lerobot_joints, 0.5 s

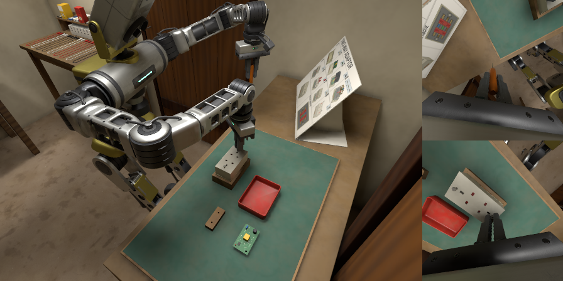R joints 95 15 -94 88 -85 88 -150, 443 -7 104, 0 0 -100, -69 72 0, 6. L joints 108 55 -84 108 106 -106 4, 399 240 236, 0 1 -100, -79 -62 -1, 15. Torso joints 366. Base. Camera 618 -555 668, -33 65 -68, 91 41 -5
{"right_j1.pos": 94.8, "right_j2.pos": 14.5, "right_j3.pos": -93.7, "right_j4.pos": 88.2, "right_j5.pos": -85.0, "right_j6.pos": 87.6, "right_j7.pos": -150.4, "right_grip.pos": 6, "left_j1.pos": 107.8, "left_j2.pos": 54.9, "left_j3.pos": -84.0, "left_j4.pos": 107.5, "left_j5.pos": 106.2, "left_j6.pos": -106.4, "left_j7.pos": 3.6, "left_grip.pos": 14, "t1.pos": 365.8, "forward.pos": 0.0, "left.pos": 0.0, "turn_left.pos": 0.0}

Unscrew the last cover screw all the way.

{"right_j1.pos": 94.4, "right_j2.pos": 14.4, "right_j3.pos": -93.1, "right_j4.pos": 88.0, "right_j5.pos": -85.4, "right_j6.pos": 88.2, "right_j7.pos": -167.7, "right_grip.pos": 0, "left_j1.pos": 107.8, "left_j2.pos": 54.9, "left_j3.pos": -84.0, "left_j4.pos": 107.6, "left_j5.pos": 106.2, "left_j6.pos": -106.4, "left_j7.pos": 3.6, "left_grip.pos": 0, "t1.pos": 365.8, "forward.pos": -0.3, "left.pos": 0.0, "turn_left.pos": 0.0}
